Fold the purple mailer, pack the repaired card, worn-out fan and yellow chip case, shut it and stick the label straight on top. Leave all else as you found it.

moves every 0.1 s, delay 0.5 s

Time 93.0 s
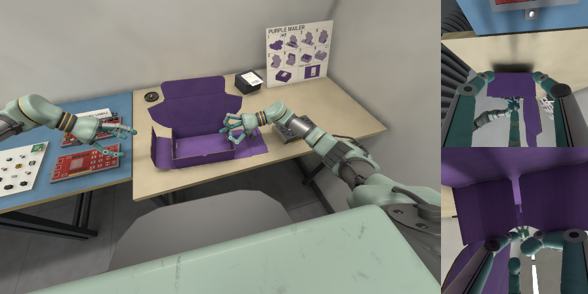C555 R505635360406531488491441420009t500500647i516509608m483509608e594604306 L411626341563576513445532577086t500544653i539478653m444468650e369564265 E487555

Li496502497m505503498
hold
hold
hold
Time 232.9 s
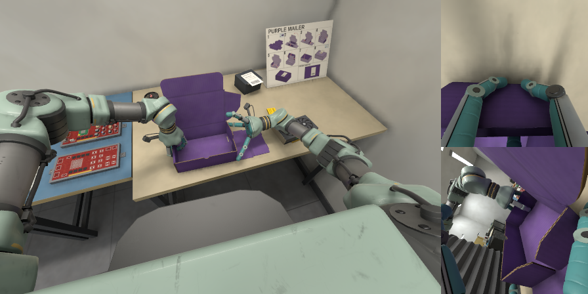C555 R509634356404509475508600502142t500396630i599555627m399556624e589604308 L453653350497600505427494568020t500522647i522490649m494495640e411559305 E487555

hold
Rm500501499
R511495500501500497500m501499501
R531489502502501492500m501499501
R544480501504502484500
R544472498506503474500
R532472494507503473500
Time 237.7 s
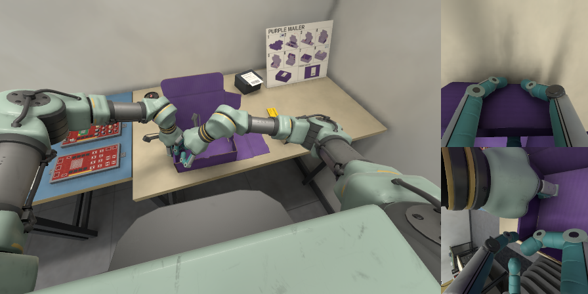C555 R462630329429570501567569473009t500500647i517509608m484510608e573595321 L454653350497600505427495568020t500521647i522489649m494495640e411559305 E487555

R501503500
Rt500502499
hold
R502505500t500503499
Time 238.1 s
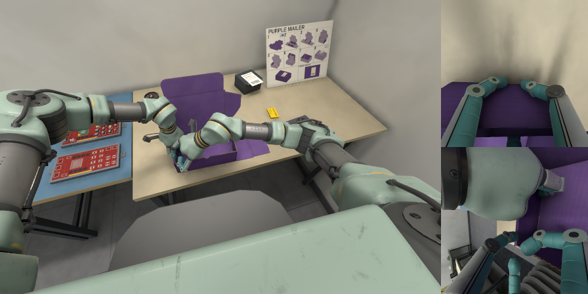C555 R460634329429570503567569472010t500499647i517509608m484510608e571598320 L454653350497600505427494568019t500521647i522490649m494495640e411559305 E487555

R505510501499500499500
R508515502
R510520503t500505498
R510522503t500507497
hold
Rt500511495
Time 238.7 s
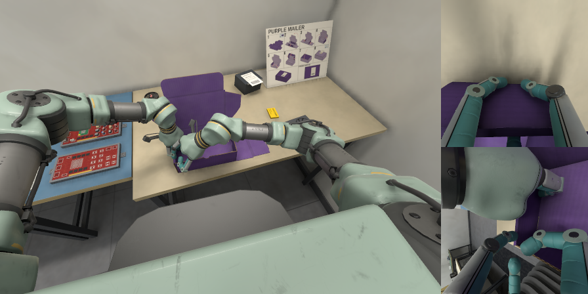C555 R460634329429570503567569472011t500498648i517509608m484510608e572598320 L454653350497600505427494568019t500521647i522490649m494495640e411559305 E487555

Rt500517492
hold
Rt500519491
Rt500521490 Lt500502499m501501499
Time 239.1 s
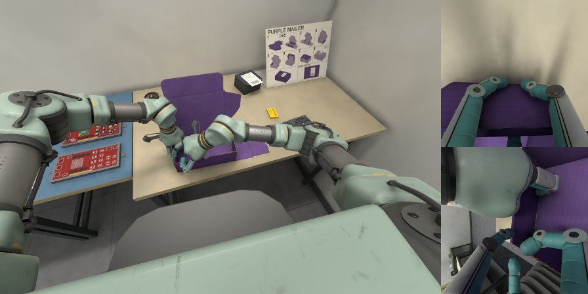C555 R462636329427568503565571474016t500490651i517509608m484510608e574600320 L453653351497600505427494568019t500522648i522490649m494496640e411560306 E487555

Rt500522489 Lt500503498m490494502
Rt500523488 Lt500503497m491495500
Rt500524487 Lt500502497m492495500
Rt500525486 Lt500499500m493495501
Rt500526485 Lm498498501
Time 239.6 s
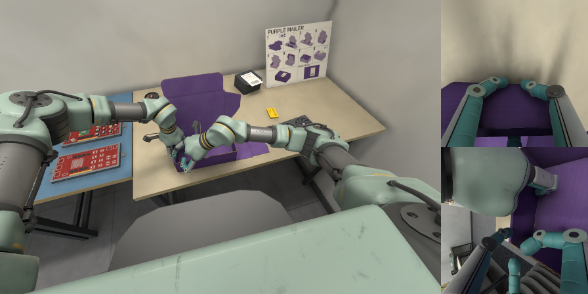C555 R462636330426568502565571474017t500489652i517509608m484510608e575600319 L453653351497600505427494568019t500522648i522490649m494496640e411560306 E487555

Rt500524486 Lt500498502m500500501
Rt500525485
Rt500526484 Lm502501501
hold
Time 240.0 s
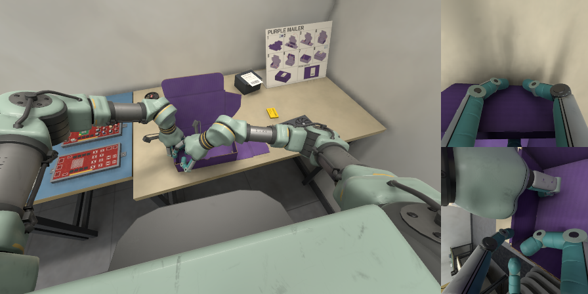C555 R462636330426568503565572474015t500491651i517509608m484510608e575600320 L453653351497600505427495568025t500525645i518491648m485491641e411560306 E487555

Rt500527483 Lm501501500
Rt500527482
Rt500528482
Rt500528481
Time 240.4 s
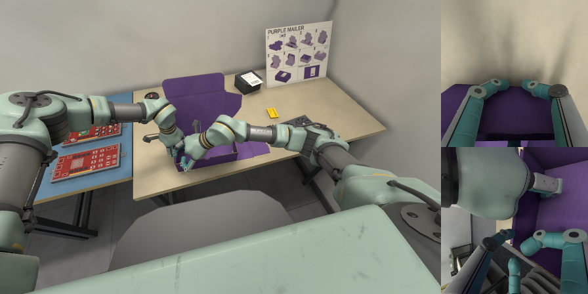C555 R462636330426568503565572474014t500493650i517509608m484510608e575600319 L453653350497600505427495568025t500523646i517490648m483490642e411560306 E487555

Rt500529481
R506521500t500529480
R507524500t500530479
R508526501
R508527500
hold
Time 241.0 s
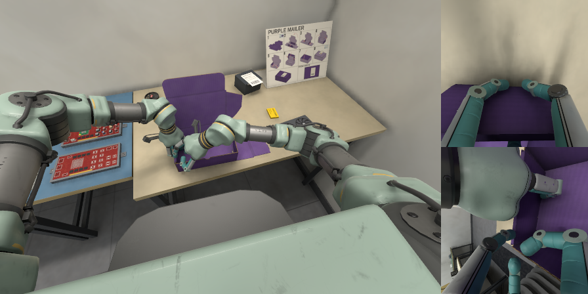C555 R462635331426567504564572474013t500494649i517509608m484510608e575600319 L453653350497600505427495568024t500523646i517490648m485491642e411560306 E487555

hold
R505521500
R502515499
R499510499
R497506498t500529479
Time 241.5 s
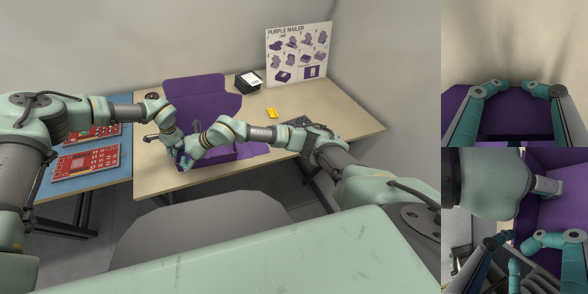C555 R462635331426567504564573475013t500494649i517509608m484510608e575600319 L453653351497600505427495568024t500523646i516490647m485491642e411560306 E487555

R499506497t500528479
Rt500525480
Rt500523481
Rt500517484
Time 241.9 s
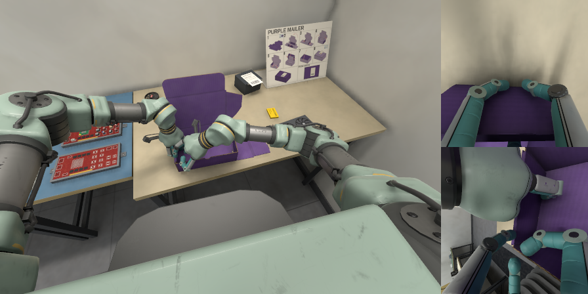C555 R461635331426567504564572474012t500496648i517509608m484510608e575600319 L453653350497600505427495568024t500523646i516490647m485491642e411560306 E487555

Rt500516486 Lm501501500
Rt500515487
Rt500513489
R507513497t500512491 Lm502502499
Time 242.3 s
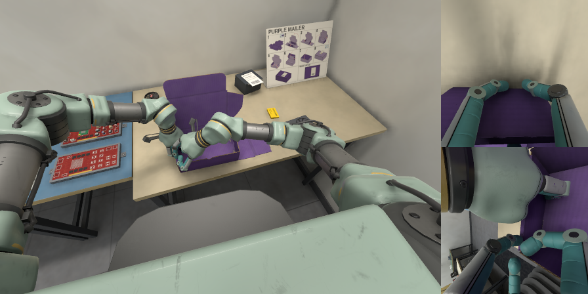C555 R460634330428569504566570473015t500508641i517509608m484510608e572599320 L454653350498600504427495568024t500523646i515489647m484490642e411560305 E487555

R511518497t500511492
R514522497t500510493
R516527498t500510493 Lm502502499
R514528498t500512492
Rt500514491
R507526500t500516491 Lm503500499
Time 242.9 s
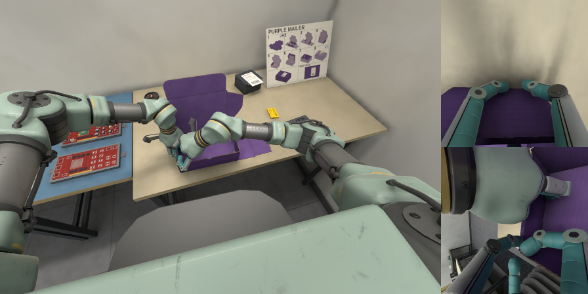C555 R460634330428569503566570473015t500509640i517509608m484510608e572598320 L454653350498600505427495568023t500523646i514488647m484490642e411560305 E487555

Lm503499499
Lm503498499
hold
Rt500521488 Lm501499499
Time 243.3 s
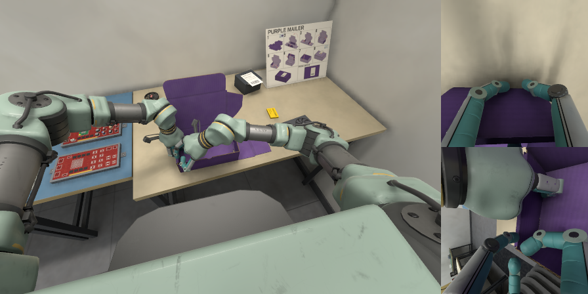C555 R462635330427568504565571474009t500500646i517509608m484510608e575599320 L454654350497600505427495568022t500523646i513489647m484491642e411560306 E487555

Li499500500m492494499
Rt500522487 Li499500500m493496498
Rt500523486 Li499500500m492496498
Rt500524486 Li500499500m494497500
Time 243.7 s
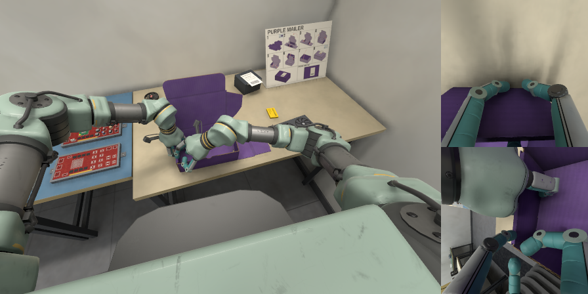C555 R463635330426567504564572474012t500496648i517509608m484510608e575600319 L453654351497600505427495568022t500523646i514490647m486490642e410560306 E487555

Li500499500m496499501
Lm498500501
Rt500523485
hold
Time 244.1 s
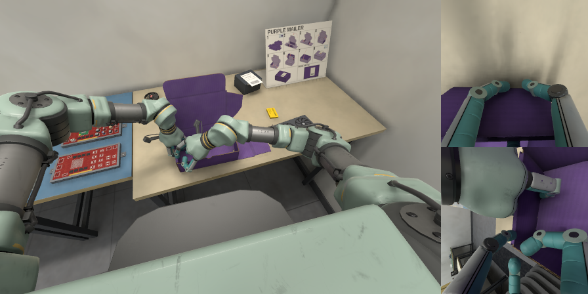C555 R463635330426567504564572474012t500496649i517509608m484510608e576600319 L453654350497600505427495568026t500523646i514490647m482486641e410560306 E487555

Rt500523485
hold
Rt500523485
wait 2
R500520499
R498517498t500524484
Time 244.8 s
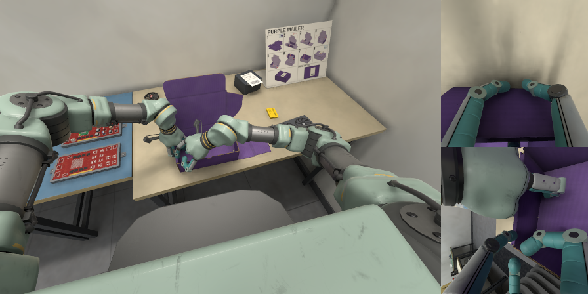C555 R463635330426567504564572474011t500497648i517509608m484510608e576600319 L454654350498600505427495568029t500523646i514490646m476485641e410560306 E487555

R495513498
R494510497
R494507495
R495505494t500517487
R496502493 Li500500501
R497499493t500514489
R498494494t500505497
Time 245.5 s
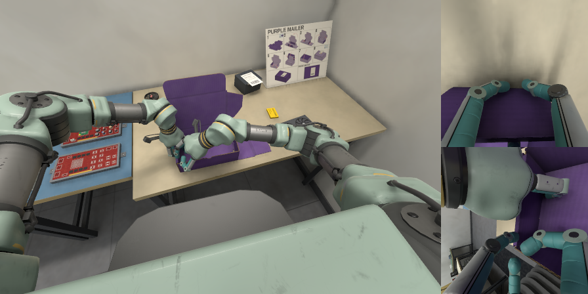C555 R462634330427568504565571474011t500502646i517509608m484510608e574600319 L454654350498600505427495568030t500523646i514490646m476485641e411560306 E487555

R499486498t500491507
R500488499t500486510
Rt500487509
Rt500489507
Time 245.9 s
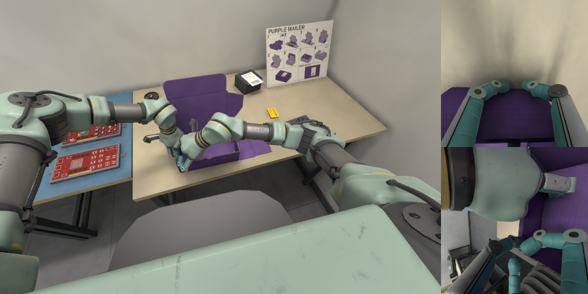C555 R461635328429571503567568472020t500516636i517509608m484510608e572598320 L454654349498600504427495568029t500523646i514490646m476485641e411560304 E487555

hold
hold
hold
hold
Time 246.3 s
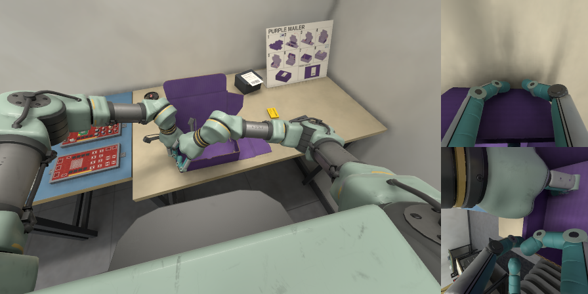C555 R460632328430571503567568471015t500509641i517509608m484510608e571597321 L454654349498600505427495568029t500523646i513490646m476485641e411560304 E487555

R501500499
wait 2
Lt500509500i508495499m505504503
hold
Li508496498m503503503
Li509495499m502503503
R500499499 Li508495501m502504503
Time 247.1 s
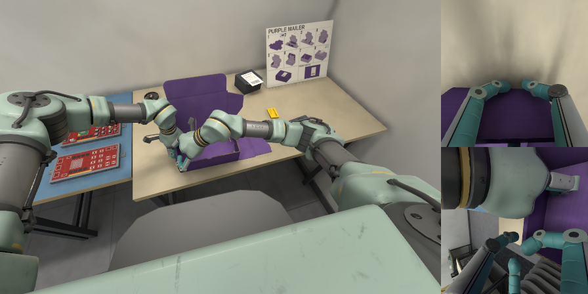C555 R460631328430571502567568471010t500500647i517509608m484510608e571597321 L454654349498600505427495568029t500523646i513490646m476485641e411560304 E487555

Li505497502m503505502
Lm501505503
Lm497503503
Lm493501504
